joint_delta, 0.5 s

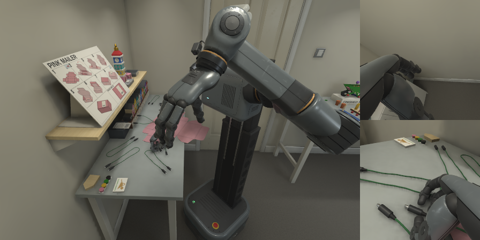R joints -37 55 -23 122 16 -22 62, 339 -262 -2, 2 47 -88, 98 -17 -7, 11, tips 18 28 107, 26 65 109, 6 44 75, -13 40 67. L joints 62 72 -22 117 74 -101 50, 555 241 523, 0 0 -100, -100 0 0, 96, tips 17 13 122, 29 -106 123, 6 -107 125, -18 -107 121. Torso joints 735. Base. Camera 769 509 743, -53 -68 -51, -79 61 0

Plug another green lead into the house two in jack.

R497504502500504502500501t497498503i500500500m500500500r500501500 L503499498499500498500500 B500500500
